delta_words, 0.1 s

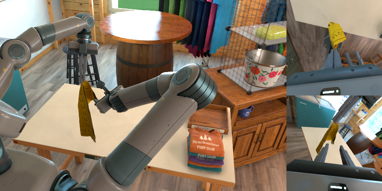R -173 671 991, -41 48 77, 72 -35 60, 48. L -268 611 1056, -7 93 -35, 99 11 11, 2. Base. Camera 1045, 1 55 83, 100 -2 0

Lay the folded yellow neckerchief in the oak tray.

R left 8 down 10 away 15 close 4 L right 0 close 2 B500500500
